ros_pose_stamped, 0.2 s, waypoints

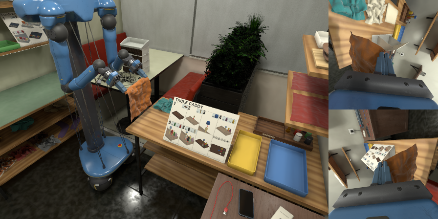R 483 -134 317, 82 2 -58, -58 -1 -82, 2. L 478 105 317, 82 1 -58, 58 1 82, 2. Base. Camera 1236 -959 915, -40 72 -56, 87 50 2
right_pose: {position: {x: 0.4833, y: -0.1345, z: 0.3167}, orientation: {x: -0.635, y: 0.621, z: -0.321, w: 0.329}}
right_gripper: {position: 0.0020}
left_pose: {position: {x: 0.4780, y: 0.1049, z: 0.3171}, orientation: {x: 0.624, y: 0.632, z: 0.327, w: 0.323}}
left_gripper: {position: 0.0020}
base: {forward: 0.0000, left: 0.0000, turn_left: 0.000}

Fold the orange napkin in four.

right_pose: {position: {x: 0.4567, y: -0.1424, z: 0.3043}, orientation: {x: -0.635, y: 0.620, z: -0.322, w: 0.330}}
right_gripper: {position: 0.0000}
left_pose: {position: {x: 0.4517, y: 0.0996, z: 0.3048}, orientation: {x: 0.623, y: 0.633, z: 0.326, w: 0.323}}
left_gripper: {position: 0.0000}
base: {forward: -0.0001, left: 0.0003, turn_left: -0.001}
